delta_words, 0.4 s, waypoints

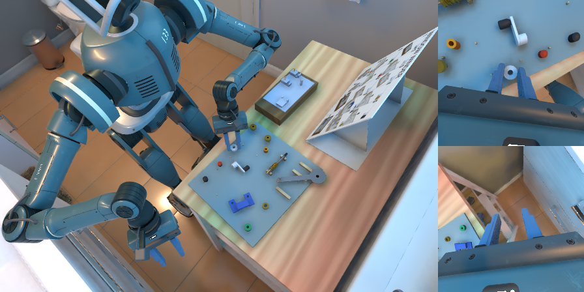R -208 735 126, 23 89 -39, -90 4 -44, 41. L -51 858 506, 5 91 -42, -99 -1 -14, 24. Base. Camera 894, -10 86 51, 99 12 0

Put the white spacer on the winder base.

R right 0 L right 57 up 58 away 28 tipaway 2 ccw 13 tipleft 1 close 24 B500500500
